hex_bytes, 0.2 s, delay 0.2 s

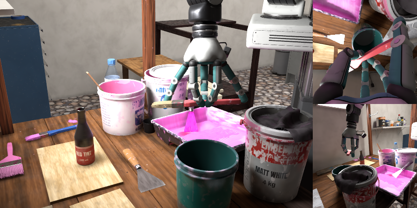R 117 277 704, 2 97 -25, -12 -25 -96, 12, tips 0 -16 147, 96 -31 142, 8 11 146, -7 11 146, -92 -30 144. Camera 544, 0 38 93, 100 0 0

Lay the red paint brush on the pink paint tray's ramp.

7D573780C8017DDA63FFF80080080080080080080C7F97F97EF7FC80A800800800
